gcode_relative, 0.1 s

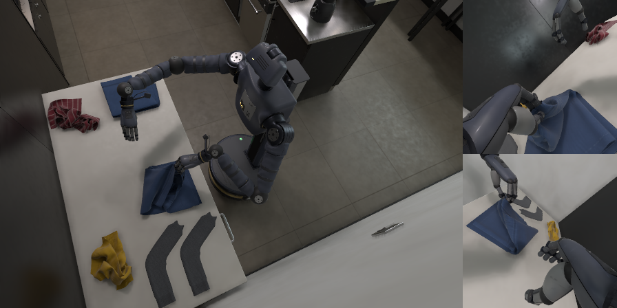R 675 -149 965, 13 17 -98, 20 96 19, 69, tips 15 4 125, 21 89 125, 4 89 126, -13 90 122, -28 92 108. L 528 101 910, 46 -2 -89, -87 20 -45, 0, tips 15 -51 120, 23 -59 126, 5 -57 125, -13 -52 122, -28 -53 109. Base. Camera 650 627 2252, -27 -33 -90, -90 43 11

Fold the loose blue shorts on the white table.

T1 G91 G1 X-9.1 Y-2.2 Z-0.3 A0.3 B0.7 C1.2 S69.7
T2 G91 G1 X-5.8 Y0.4 Z-6.9 A0.3 B-1.1 C-0.8 S0.0
